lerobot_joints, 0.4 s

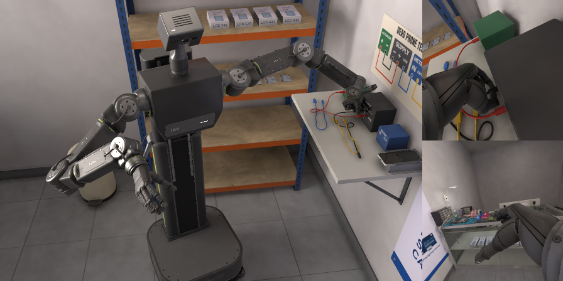R joints 31 57 -15 138 31 -67 98, 517 -207 296, 60 61 -52, 80 -52 30, 81, tips 13 -10 103, 18 89 104, 3 90 105, -11 90 102, -24 88 86. L joints 48 105 -97 60 94 -55 137, 112 815 28, 30 25 -92, 94 -22 24, 0, tips 13 -30 90, 15 -47 92, 6 -38 52, -9 -36 47, -18 -35 43. Torso joints 714. Base. Camera 1234 -362 1026, -74 29 -60, 39 92 -4
{"right_j1.pos": 30.9, "right_j2.pos": 57.0, "right_j3.pos": -14.6, "right_j4.pos": 137.6, "right_j5.pos": 31.3, "right_j6.pos": -66.5, "right_j7.pos": 98.2, "right_grip.pos": 100, "right_thumb_x.pos": 12.5, "right_thumb_y.pos": -10.3, "right_thumb_z.pos": 103.3, "right_index_x.pos": 17.8, "right_index_y.pos": 89.0, "right_index_z.pos": 104.3, "right_middle_x.pos": 3.3, "right_middle_y.pos": 89.6, "right_middle_z.pos": 105.3, "right_ring_x.pos": -10.6, "right_ring_y.pos": 89.9, "right_ring_z.pos": 102.2, "right_little_x.pos": -23.6, "right_little_y.pos": 87.8, "right_little_z.pos": 85.8, "left_j1.pos": 47.9, "left_j2.pos": 104.8, "left_j3.pos": -96.8, "left_j4.pos": 60.3, "left_j5.pos": 93.9, "left_j6.pos": -55.4, "left_j7.pos": 137.5, "left_grip.pos": 0, "left_thumb_x.pos": 12.6, "left_thumb_y.pos": -30.2, "left_thumb_z.pos": 90.0, "left_index_x.pos": 15.5, "left_index_y.pos": -46.7, "left_index_z.pos": 91.9, "left_middle_x.pos": 5.6, "left_middle_y.pos": -37.8, "left_middle_z.pos": 52.5, "left_ring_x.pos": -8.8, "left_ring_y.pos": -36.1, "left_ring_z.pos": 47.3, "left_little_x.pos": -18.2, "left_little_y.pos": -34.6, "left_little_z.pos": 43.0, "t1.pos": 713.6, "forward.pos": 0.0, "left.pos": 0.0, "turn_left.pos": 0.0}

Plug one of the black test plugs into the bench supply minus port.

{"right_j1.pos": 30.9, "right_j2.pos": 57.0, "right_j3.pos": -14.6, "right_j4.pos": 137.6, "right_j5.pos": 31.3, "right_j6.pos": -66.6, "right_j7.pos": 98.2, "right_grip.pos": 100, "right_thumb_x.pos": 12.5, "right_thumb_y.pos": -10.3, "right_thumb_z.pos": 103.3, "right_index_x.pos": 17.8, "right_index_y.pos": 89.0, "right_index_z.pos": 104.3, "right_middle_x.pos": 3.3, "right_middle_y.pos": 89.6, "right_middle_z.pos": 105.3, "right_ring_x.pos": -10.6, "right_ring_y.pos": 89.9, "right_ring_z.pos": 102.2, "right_little_x.pos": -23.7, "right_little_y.pos": 87.8, "right_little_z.pos": 85.8, "left_j1.pos": 47.6, "left_j2.pos": 106.7, "left_j3.pos": -97.3, "left_j4.pos": 63.5, "left_j5.pos": 92.9, "left_j6.pos": -53.1, "left_j7.pos": 136.7, "left_grip.pos": 0, "left_thumb_x.pos": 19.5, "left_thumb_y.pos": -53.2, "left_thumb_z.pos": 74.2, "left_index_x.pos": 21.1, "left_index_y.pos": -24.9, "left_index_z.pos": 73.4, "left_middle_x.pos": 5.6, "left_middle_y.pos": -37.8, "left_middle_z.pos": 52.4, "left_ring_x.pos": -9.0, "left_ring_y.pos": -35.5, "left_ring_z.pos": 46.8, "left_little_x.pos": -17.7, "left_little_y.pos": -33.8, "left_little_z.pos": 43.5, "t1.pos": 713.6, "forward.pos": 0.0, "left.pos": 0.2, "turn_left.pos": 0.0}
